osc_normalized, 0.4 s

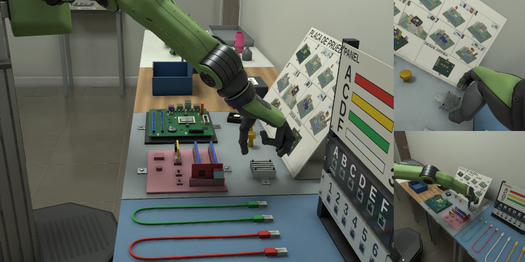R 409 -708 864, 4 8 -100, 92 -39 0, 62, tips 15 8 124, 24 85 125, 6 85 125, -10 40 66. Base. Camera -95 -1434 1273, 39 83 -39, 91 -42 2

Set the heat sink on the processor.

[-0.001, 0.002, -0.071, -0.002, -0.002, -0.001, -0.29, 0.000, 0.000, 0.000, 0.000, 0.000, 0.000, 0.000, 0.000, 0.000, 0.000, 0.000, 0.000, 0.000, 0.000, 0.000]
